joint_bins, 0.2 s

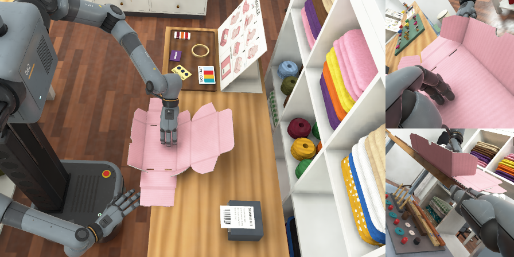R joints -28 21 7 94 105 -55 -102, 347 -270 734, 38 38 -84, 59 60 54, 28, tips 58 103 74, 33 142 96, 6 153 102, -22 144 96. L joints 39 41 -62 96 77 -51 -42, 499 25 839, 2 0 -100, 0 100 0, 61, tips 17 -8 123, 27 -83 124, 6 -89 124, -16 -87 121. Torso joints 745. Base. Camera 552 -704 1991, 4 55 -83, 100 1 5

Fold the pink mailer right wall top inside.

121 134 128 149 124 131 146 73 128 128 128 128 128 128 128 128 128 128 128 128 128 127 128 127 128 128 128 160 128 129 128 128 128 128 128 129 128 128 128 128 128 128 128 128
